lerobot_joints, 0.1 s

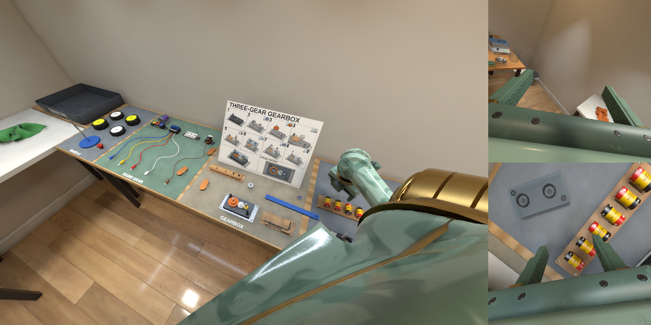R joints -26 28 33 120 61 -123 -57, 203 -547 84, -2 -35 -94, -100 8 0, 71. L joints 67 24 43 139 109 121 -59, 222 634 610, 32 95 -7, 91 -28 29, 110. Torso joints 427. Base. Head -31 48. Camera 106 -41 640, 57 -34 -75, -52 -85 0
{"right_j1.pos": -26.5, "right_j2.pos": 28.3, "right_j3.pos": 32.9, "right_j4.pos": 119.7, "right_j5.pos": 61.0, "right_j6.pos": -122.8, "right_j7.pos": -57.4, "right_grip.pos": 64, "left_j1.pos": 66.6, "left_j2.pos": 23.7, "left_j3.pos": 43.0, "left_j4.pos": 139.0, "left_j5.pos": 109.2, "left_j6.pos": 120.8, "left_j7.pos": -59.2, "left_grip.pos": 100, "t1.pos": 426.9, "forward.pos": 0.0, "left.pos": 0.0, "turn_left.pos": 0.0, "pan.pos": -31.3, "tilt.pos": 48.5}

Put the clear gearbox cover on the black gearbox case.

{"right_j1.pos": -21.3, "right_j2.pos": 27.9, "right_j3.pos": 35.4, "right_j4.pos": 115.1, "right_j5.pos": 65.7, "right_j6.pos": -129.8, "right_j7.pos": -49.6, "right_grip.pos": 67, "left_j1.pos": 66.7, "left_j2.pos": 23.7, "left_j3.pos": 42.9, "left_j4.pos": 138.9, "left_j5.pos": 109.2, "left_j6.pos": 120.8, "left_j7.pos": -59.2, "left_grip.pos": 100, "t1.pos": 426.3, "forward.pos": 0.1, "left.pos": 0.0, "turn_left.pos": 0.0, "pan.pos": -31.2, "tilt.pos": 48.4}
